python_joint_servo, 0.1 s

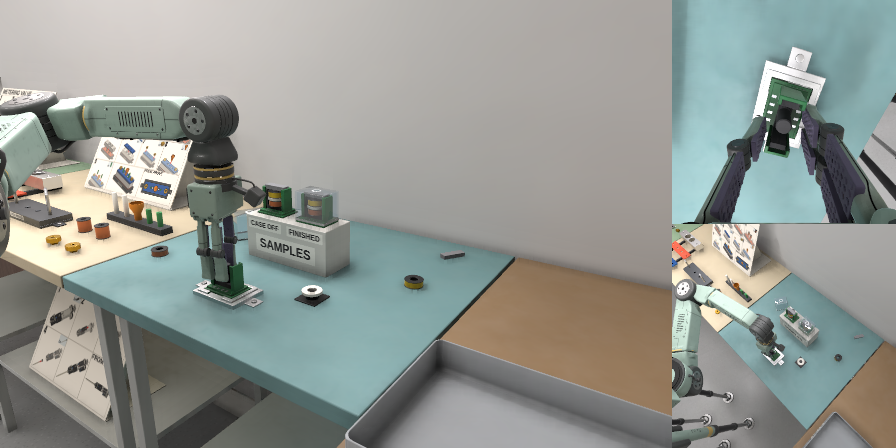R joints -53 99 79 131 76 92 -6, 566 -89 56, 0 -1 -100, -96 -28 0, 37. Torso joints 614. Base. Camera 33 -707 397, 77 55 -32, 58 -81 0
arm.servo_j([-0.919, 1.735, 1.371, 2.291, 1.319, 1.602, -0.103])
arm.gripper.move(0.037)
torso.move(0.614)
base.move(0.000, 0.000, 0.000)

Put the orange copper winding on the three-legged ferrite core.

arm.servo_j([-0.916, 1.743, 1.326, 2.277, 1.284, 1.634, -0.102])
arm.gripper.move(0.056)
torso.move(0.615)
